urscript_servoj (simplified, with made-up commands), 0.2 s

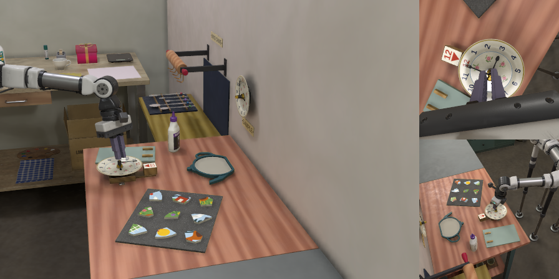R joints -92 84 98 113 91 75 35, 636 221 84, 12 -18 -98, -82 -58 1, 9. Torso joints 634. Base. Camera 549 -1207 744, 24 89 -39, 97 -26 1
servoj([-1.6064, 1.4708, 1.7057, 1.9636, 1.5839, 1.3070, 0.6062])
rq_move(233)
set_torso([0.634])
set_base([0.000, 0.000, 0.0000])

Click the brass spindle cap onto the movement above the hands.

servoj([-1.6059, 1.4661, 1.7128, 1.9612, 1.5906, 1.3021, 0.6076])
rq_move(254)
